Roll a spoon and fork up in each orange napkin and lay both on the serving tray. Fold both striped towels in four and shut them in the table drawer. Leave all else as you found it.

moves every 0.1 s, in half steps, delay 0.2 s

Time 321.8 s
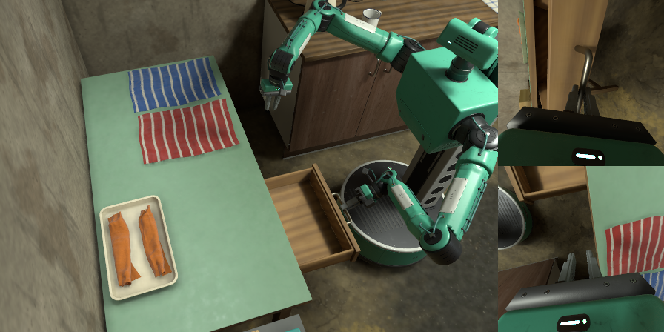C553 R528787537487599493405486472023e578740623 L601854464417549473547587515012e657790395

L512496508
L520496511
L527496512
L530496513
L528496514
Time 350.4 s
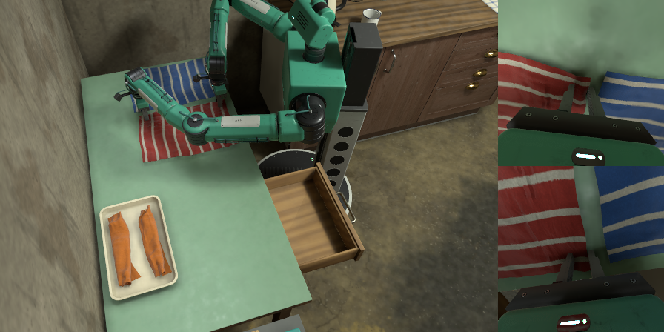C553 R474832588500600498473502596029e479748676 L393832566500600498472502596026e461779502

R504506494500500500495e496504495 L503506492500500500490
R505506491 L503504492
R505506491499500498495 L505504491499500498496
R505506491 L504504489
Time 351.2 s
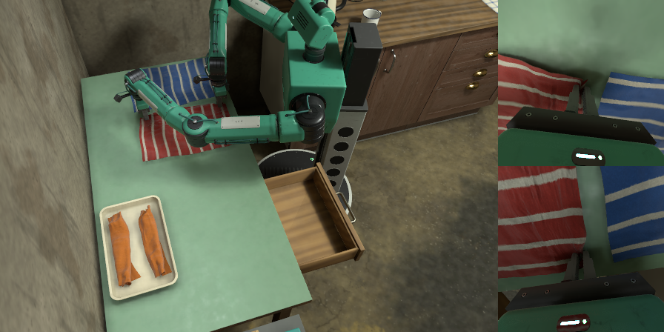C553 R474832586500600498473502596009e478747674 L394832564500600498473502596009e461779499

R503506492 L503504492
R504506494 L503504492
R504506494 L503504492
R504506494 L503504492
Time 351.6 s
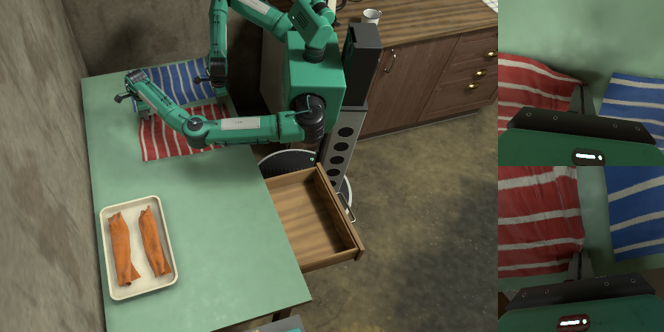C553 R475832585500600498473502596004e477747673 L394832563500600498473502596003e461779498

R504506494
L504504494
hold
hold
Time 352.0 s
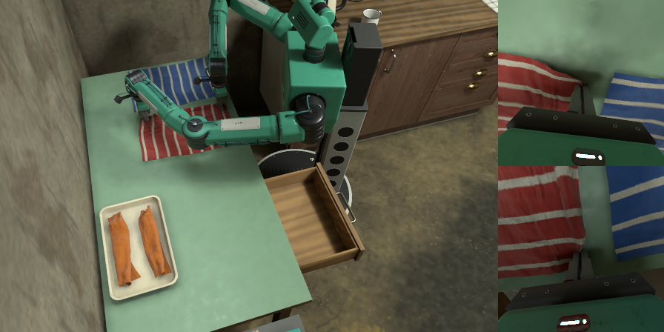C553 R475832584500600498473502596004e477747673 L394832562500600498473502596003e461779497

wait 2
R506486489 L503486488
R508468479 L506468480
R508458473 L506456473
R508456474 L508456473
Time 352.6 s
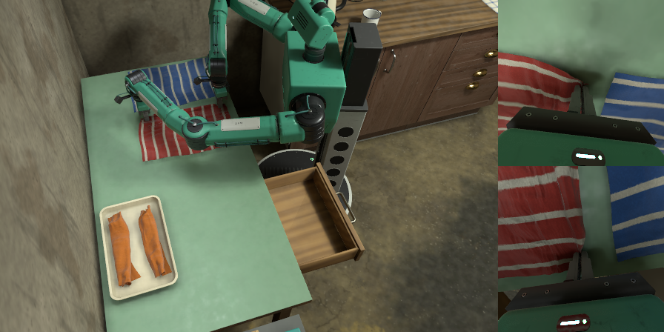C553 R475831583501600498473502596003e477746671 L395831561500600498473502596003e461778495

R508458474 L508458473500500500495
R509460470e495474474 L509460472e500478476
R508460468503500501500 L508458468504500500500
R510460467508500503500 L509458466507500501500
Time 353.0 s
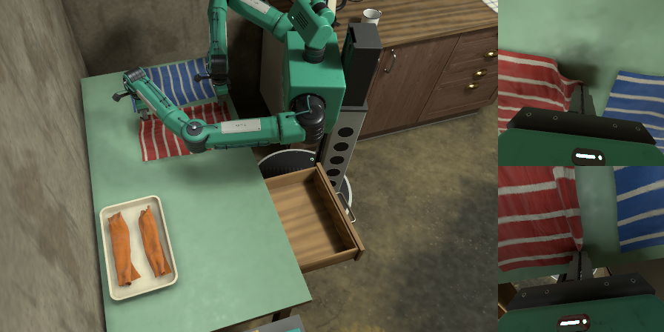C553 R477822578500600498473502596003e476741667 L396822556500600498473502596002e461774489

R509460466511500504500 L509460466510500502500
R509462466512500501500 L509464466511500504500
R509466466512500501500 L509466466512500503500
R509470466511500504500 L511468465512500503500
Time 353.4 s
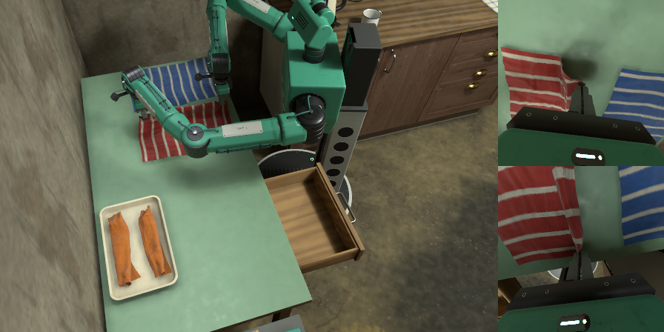C553 R478814571498600504473496596003e474734657 L397814549499600503473496596002e462772479

R510472463511500504500 L510472463512500503500
R510476463512500503500 L510476463512500503500
R510482463512500503500 L510482463512500503500
R510486463512500503500e498478435 L510486463512500503500e517504453
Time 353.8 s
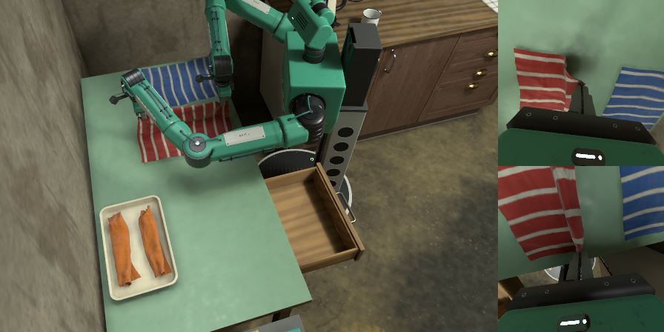C553 R480808563497599512473488595003e473728644 L399808541496599512473487595002e465773468

R510492463511500504500 L510490463512500503500
R510496463511500504500 L510494463512500503500
R511502465512500503500 L510502463512500503500
R511506465512500503500 L509506466512500503500
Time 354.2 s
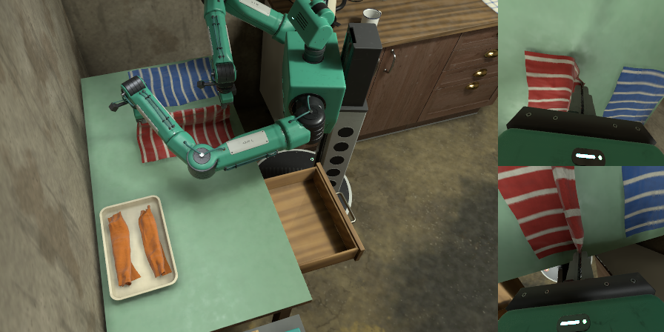C553 R481806555494598521473479594003e473724630 L401806533494598521473478594002e469774457

R509512466511500504500 L509510466511500504500
R510516467511500504500 L509512466511500504500
R510520467511500504500 L510518467510500502500
R510522467511500504500 L510520467512500501500
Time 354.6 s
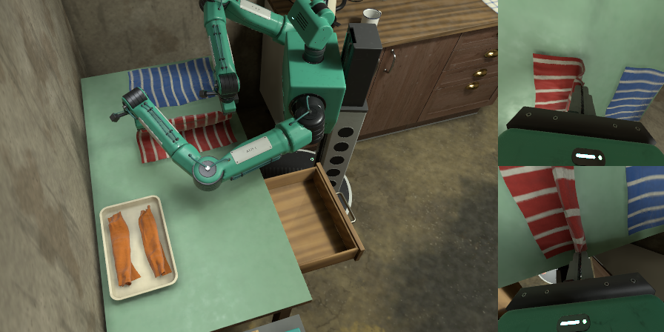C553 R483808548492595529474470592003e473725616 L403808526491595529474470592002e475779448

R509524470510500502500 L510524467512500503500
R509524470510500502500 L509526470511500504500
R509526472510500502500 L508526473508498503500
R510528474508500503500 L508528474508500503500
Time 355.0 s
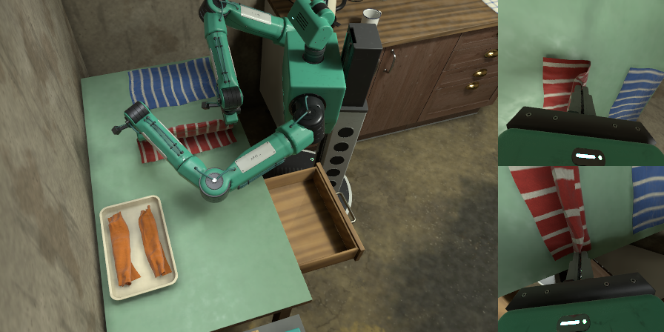C553 R484813541490593536475462589003e473727604 L404813518490592537475462589002e481784440

R508530474e505516456 L508528474505500502500e522512475
R507528475 L507528475
R506528480 L506526478
R506526484 L507526482
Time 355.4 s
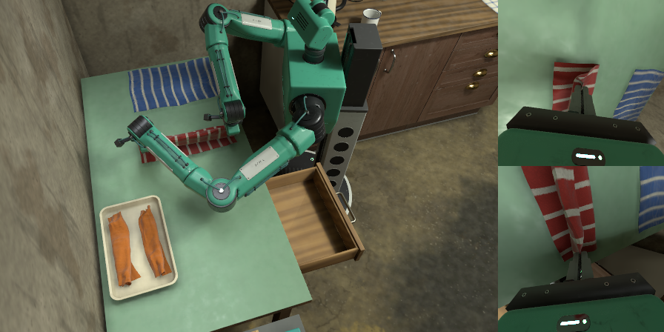C553 R486818535489591541476458587003e474730596 L405818513488591541475458587002e485786436

R504518489 L504516489
R503506497 L503504497
hold
hold
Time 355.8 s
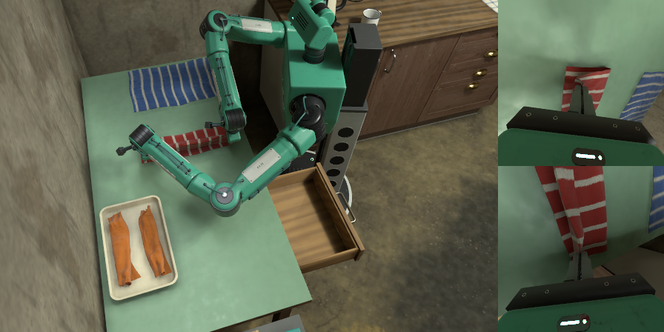C553 R487824531489591541475458587003e474734591 L406824509488591541475458587002e488788433

hold
hold
R502498504 L502496504
hold
hold
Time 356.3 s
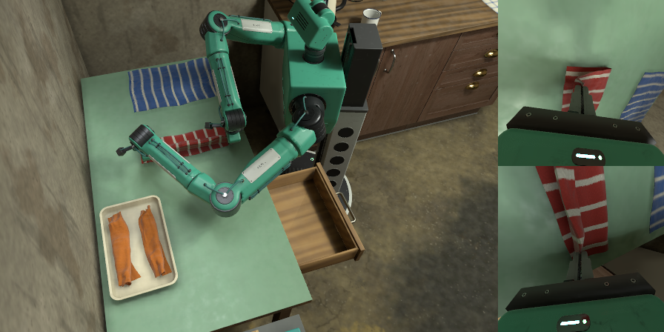C553 R487824531488591541475458587003e474734591 L406824509488591541475458587002e488788433

R503498503 L502498504
hold
hold
hold
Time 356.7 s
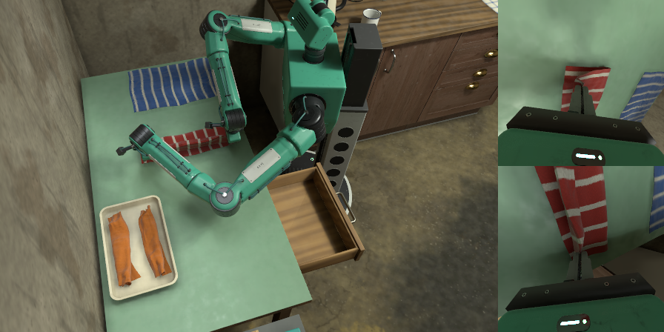C553 R487824532488591541475458587003e474734591 L406824509488591541475458587002e487788433

hold
R499482518495500498500 L498482516495500498500
R496466535488500497500 L495466533488500497500
R492458545482500495500 L492456545483500496500
R492458545481500495500 L493456544481500495500
R494460542482500495500 L495458539481500495500
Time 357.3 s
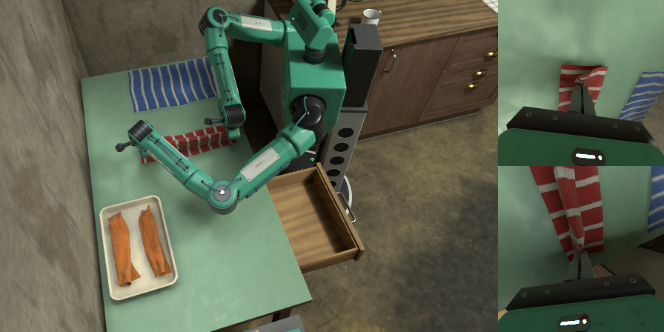C553 R486819536490593535475463590003e472730602 L405819513490593536474463589002e482784439

R494462540485500496500 L495460537483500496500
R494464540485500496500 L493464538485500496500
R494466540485500496500e501490582 L494466540485500496500
R493468543484500494500e505494585 L494466542481500495500
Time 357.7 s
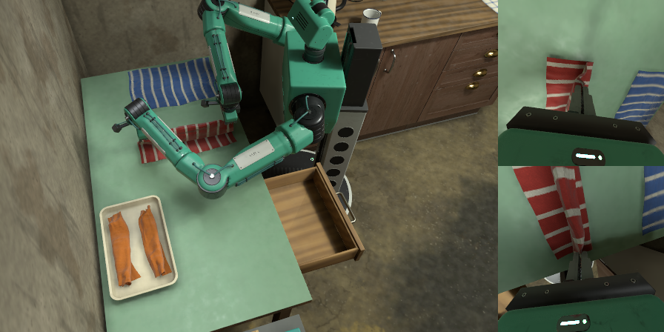C553 R484811544493597523474476593003e471727620 L404811522493597524473475593002e474778449

R494468542482500493500 L494466540479500496500
R494472542482500495500 L493472538481500495500
R493480538485500496500 L495480537485502496500
R494492536488500497500 L496492535488500497500
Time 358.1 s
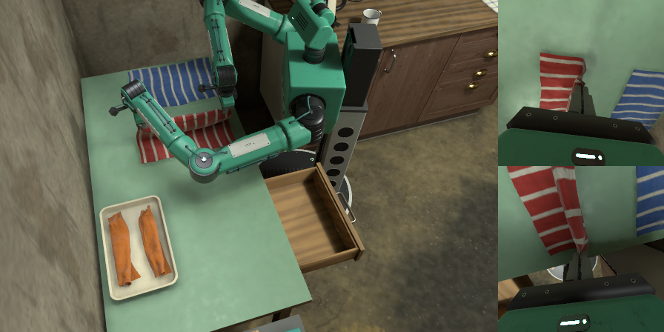C553 R482805553497599511473489596003e472727638 L402804530496599511472489595002e467771462

R495504533492500497500 L494504531490500498500e483488547
R495514533493500499500 L494512531493500499500e486492543
R495518528495500498500 L496516526496500500500
R501520508500500500500 L501520506500500500500
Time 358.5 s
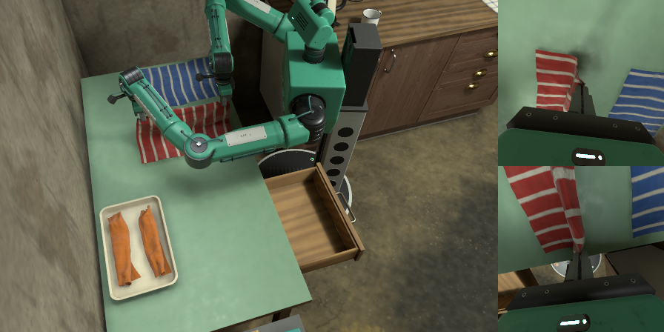C553 R480804560499600503472497596003e474730650 L400804537499600502473498596002e464768471

R506520484507500501500 L506520484505500502500
R510522467512500503500 L510520467512500503500
R509522466515500504500 L511520465515500504500
R510522467515500504500 L510522467513500505500
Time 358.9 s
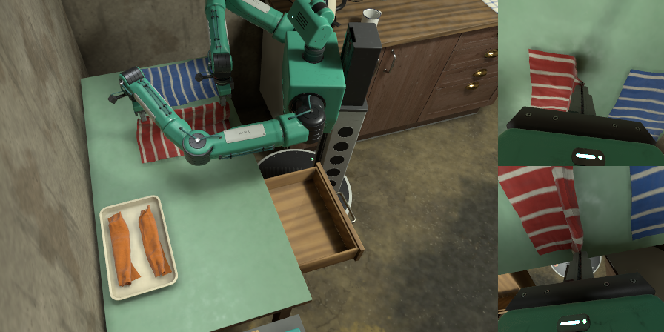C553 R480808561499600504473496596003e472731646 L400808537499600504473496596002e465771467

R509520470512500503500 L509522470512500503500
R509522472511500504500 L508522473512500503500
R508524473513500505500e494500433 L509524470512500503500
R509526470516500506500e497500423 L509526470515500504500
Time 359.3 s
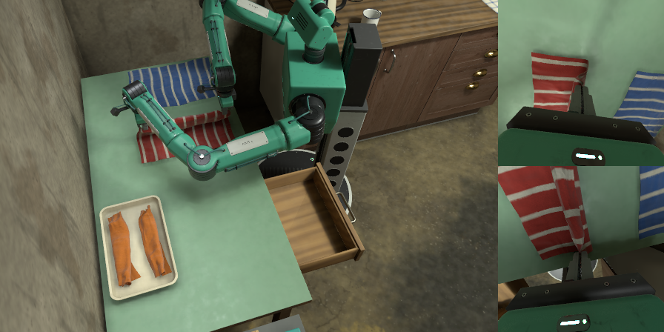C553 R482813554497599514473486595003e470731632 L402813530496599514473486595002e470777457

R508528468516500506500e498504422 L508526468518500505500
R509528472515500504500 L509526470518500505500
R508524474515500504500 L508524473515500504500
R507520477512500503500 L507520477512500503500
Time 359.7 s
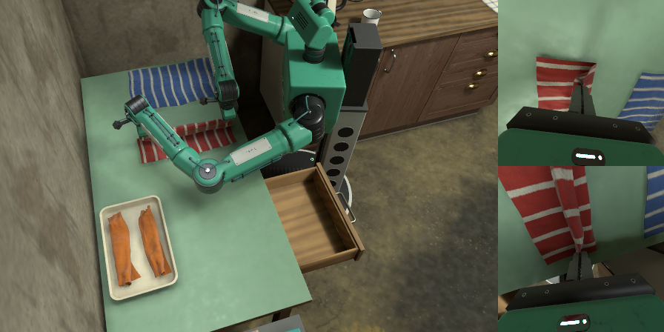C553 R483819547493597525474474593003e470731616 L403819523493597525474474593002e476783447

R507518477510500502500 L507516477511500504500
R508516479510500502500 L507514477511500504500
R510514478511500504500 L508514479512500503500
R508512479511500504500 L508512479512498503500
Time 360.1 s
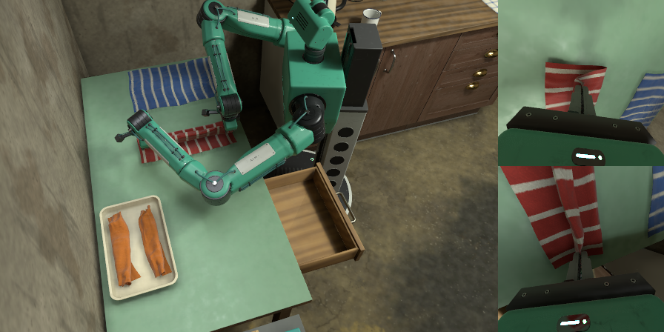C553 R484824542491594534474465590003e470734604 L404824518490594533475465590002e481787440

R506512480511500504500 L507512482511498504500
R504506489 L503504488
R503502497
hold
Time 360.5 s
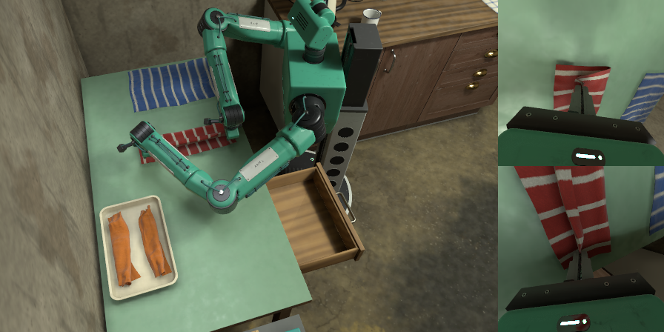C553 R486827537489590541475457587003e472736595 L406827513488591540475458587002e486790436

L502498504
hold
hold
R504502498505500502500 L503502492507500501500
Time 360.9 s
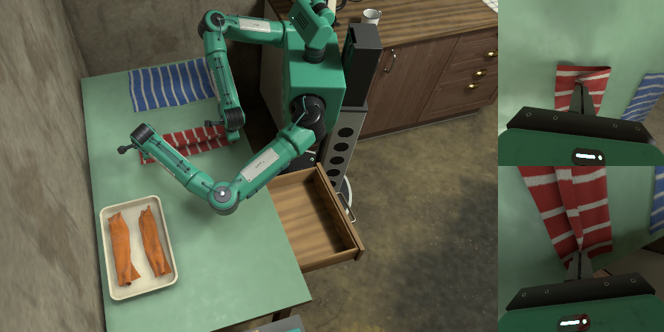C553 R485827537488591541475457587003e472736595 L405827513488591540475458587002e486790436

R506506493512500503500 L505506482514500502500e520510480
R506508489518500505500 L507508477518500505500e529512472
R506508489515500504506 L506506478516500506510
R505504496508500503500 L504502489511500504507
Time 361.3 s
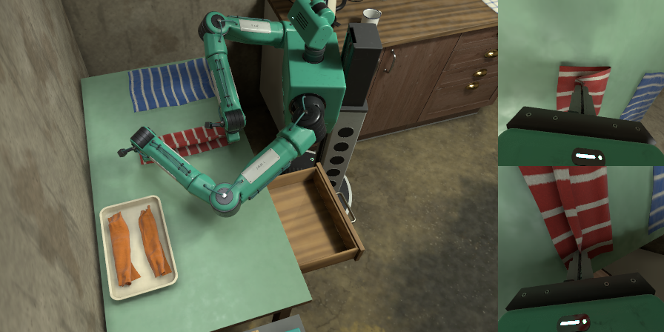C553 R486828536487588546476452585003e474737589 L406828511487588546475452584002e490792432

R502500504503500501507 L502498499503500501510
R499496507 L501496506
R500494504
R503492497 L504492498
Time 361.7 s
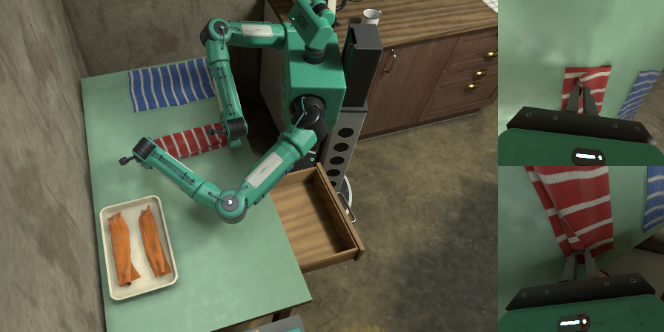C553 R486829535486585551477447582016e475738586 L406829509485585551477447581016e492793430

R507490490 L507488490
R507486486 L507484486
R506484484500500500503 L508484483
R507486486 L507484486
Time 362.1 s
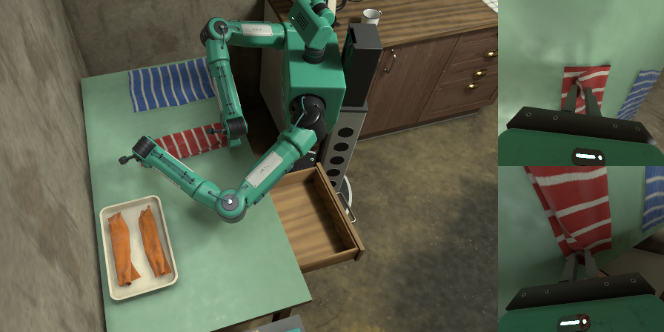C553 R487828534486585551477447582016e475737585 L407828507485585551477447582016e493792429

R508488488e499510494 L506488489
Re497512497 L504492494
hold
hold
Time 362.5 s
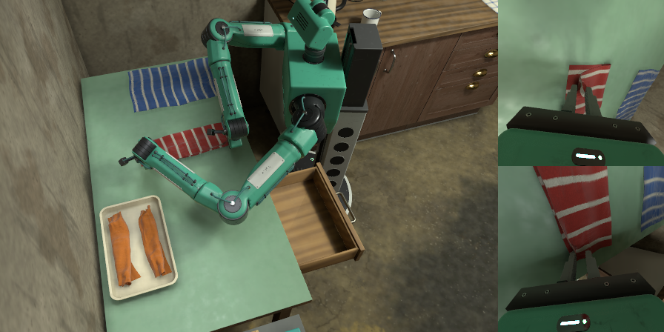C553 R488825531486585551477447582019e476738584 L408825504485585551477447582016e494791427

hold
R503498501
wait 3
R501476502488500499503 L505474496490500498505
R497454503478500494505 L507452490478500494508
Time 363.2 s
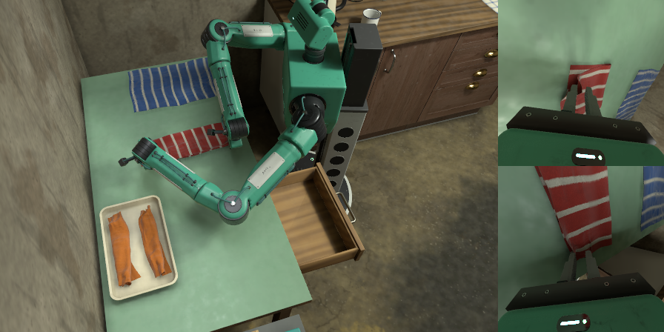C553 R488825530486585551477447582019e476738584 L408825504485585551477447582016e494791427

R492442508473500492500 L506440493471500493500
R488446512473500492500 L503446497470502491500
R479452518475500493500 L499450498474502492500
R472458525477500493505 L495454504477500493504
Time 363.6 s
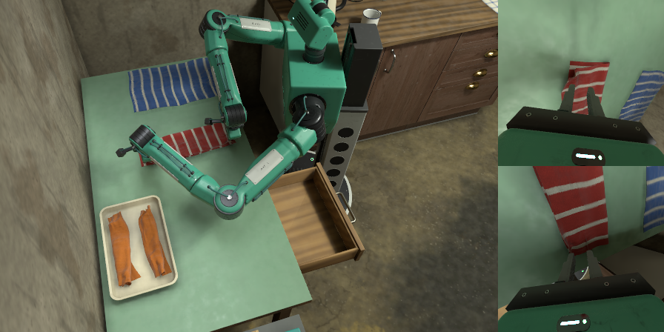C553 R487816531489592538475461588024e473734593 L409816502489592537475461588024e491786429

R464460531475500493500 L494460511475500493500
R459460536474500492500 L491460515473500494500
R458462538475500493500 L492462517475500493500
R461466535480500494500 L493464514480500494500
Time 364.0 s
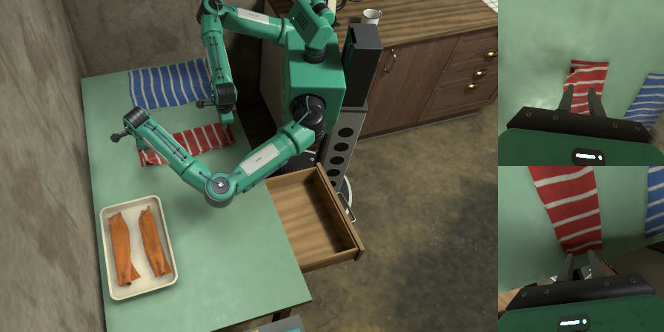C553 R478806537495598518473481594029e469732617 L407806503495598518473481594028e481776438

R477478521488500497500 L498476510488500497500
hold
R502498499
hold
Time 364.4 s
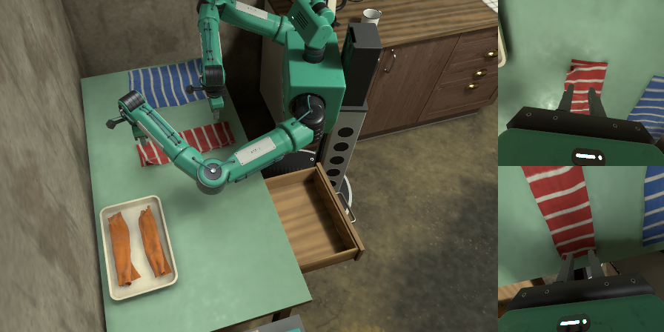C553 R473802542498600508472492596029e468734629 L406802506497600508472491596028e477771444

hold
hold
L502498504
R502500504 L502500504
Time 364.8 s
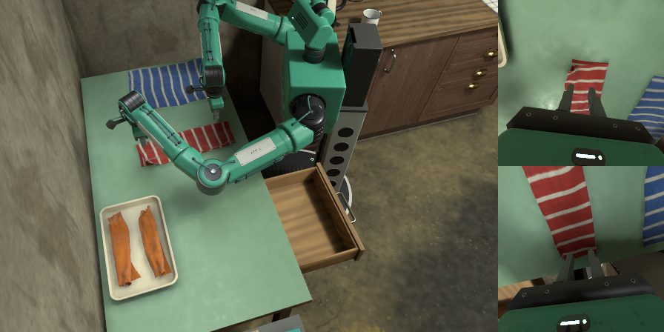C553 R473802541498600508473491596029e468734629 L406802505497600509472491596028e477771444

hold
hold
hold
R488496518500492500503e502500519 L521498508498508501503
R474496535499484498500e502506539 L540500515498518501500e507498490
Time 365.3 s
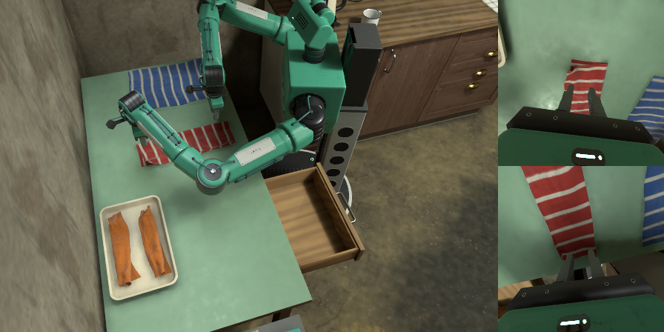C553 R473802542498600508473491596029e468734629 L406802506497600509472491596028e477772444

R463494549497478499500 L551500521497524499500
R458494553497474497500 L554498522496528500500
R453496558497470497500 L558502523496532500500
R452496560497466497500 L562502523496534502500
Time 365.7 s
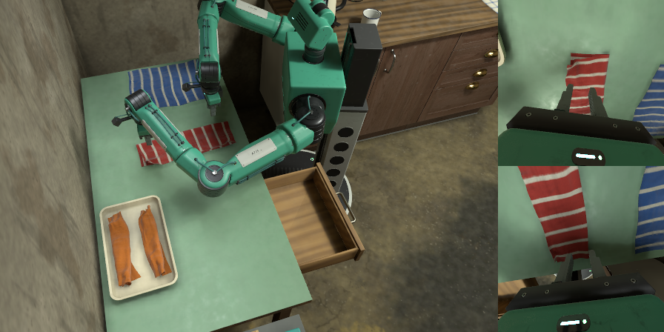C553 R467801549497600507461493592032e469735639 L413802509498600507485493599031e478771441

R449494564497464499503 L566502526496536500503
R448494566497464499500 L566500526496536500500
R448496566497466497500e512518558 L564502526496536500500
R449496564497466497500 L563502525496534500500
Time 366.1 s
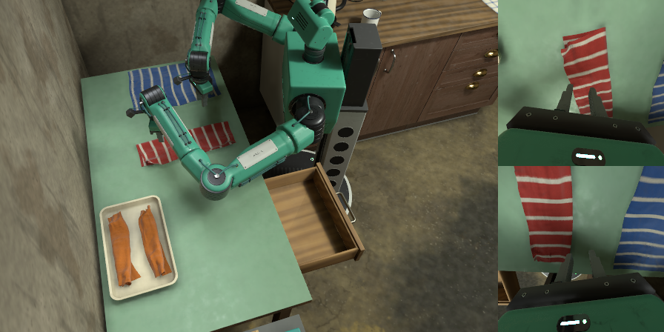C553 R456801561498600504440496580035e471740653 L426803513499600504510496599034e480773439

R454494560498468496500 L560502522497532499500e504484494
R458496553499470498500e507512521 L555502522497530499500e504472494
R463496545497476499500e508518529 L550502519498526501500e501480497
R470496537497478499503e507518525 L547504518498522501500
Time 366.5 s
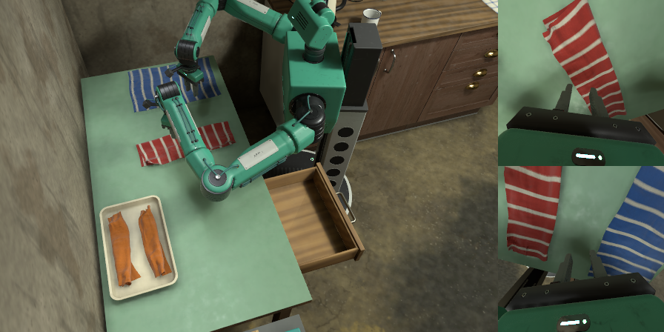C553 R445800574500600501422499563035e473743663 L438804518500600502534499594034e481770438

R477498528500480500500 L544508520498520501500
R482498514501480502500 L542512521499520498503
R485500506501476502500 L545514522500522500500
R487502506500474500500 L547516523500524500500
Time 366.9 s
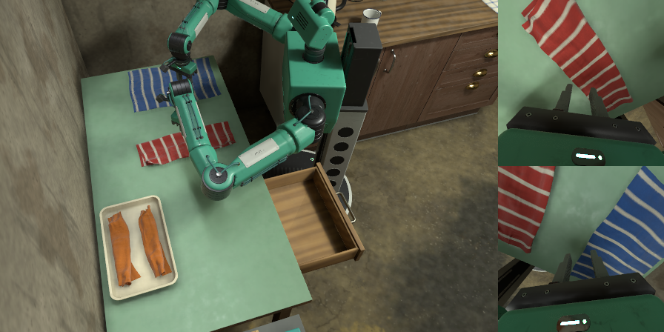C553 R439800581500600500413500550038e475745667 L447806522499600500549501587034e481770438

R485502505500470500500 L551520526498526501500
R483502505499468503503 L552524529498528501500
R483502505499464503500 L555526530499532503500
R483502505501464502500 L558526531501534502500
